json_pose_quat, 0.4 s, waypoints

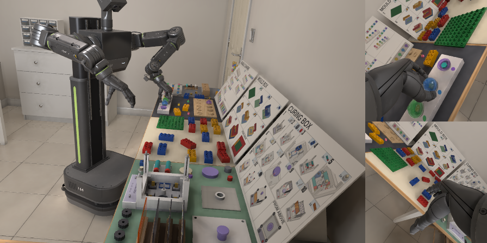R 519 -485 167, 0 0 -100, 87 49 0, 81, tips 13 -10 103, 18 89 104, 3 90 105, -11 90 102, -24 88 86. L 452 4 40, 0 0 -100, -100 -3 0, 24, tips 13 -14 104, 12 -63 105, 5 -38 54, -8 -34 49, -18 -35 44. Base. Camera 1171 -1316 515, -39 85 -36, 90 44 8
{"right": {"position": [0.519, -0.485, 0.167], "rotation": [0.000, 0.503, 0.865, 0.001], "gripper": 0.081, "thumb": [0.013, -0.010, 0.103], "index": [0.018, 0.089, 0.104], "middle": [0.003, 0.090, 0.105], "ring": [-0.011, 0.090, 0.102], "little": [-0.024, 0.088, 0.086]}, "left": {"position": [0.452, 0.004, 0.040], "rotation": [0.000, -0.719, 0.695, -0.001], "gripper": 0.024, "thumb": [0.013, -0.014, 0.104], "index": [0.012, -0.063, 0.105], "middle": [0.005, -0.038, 0.054], "ring": [-0.008, -0.034, 0.049], "little": [-0.018, -0.035, 0.044]}, "base": [0.000, 0.000, 0.000]}

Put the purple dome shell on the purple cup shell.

{"left": {"gripper": 0.030, "thumb": [0.013, -0.010, 0.104], "index": [0.012, -0.069, 0.105], "middle": [0.005, -0.037, 0.061], "ring": [-0.008, -0.034, 0.052], "little": [-0.018, -0.034, 0.049]}}
